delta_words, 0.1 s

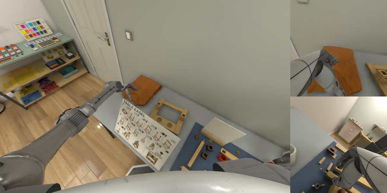R 615 752 -43, -1 100 0, -56 -1 -83, 34, tips 15 26 134, 24 76 136, 6 76 135, -11 77 131. L -98 713 591, 58 79 -19, -24 -6 -97, 104, tips 9 10 133, 25 -112 135, 7 -113 135, -11 -113 131. Base. Camera 826, 0 78 62, 100 0 0

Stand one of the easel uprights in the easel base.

R down 4 away 1 tipright 1 open 1t500500500i500499499m500500500 L right 0 B500500500
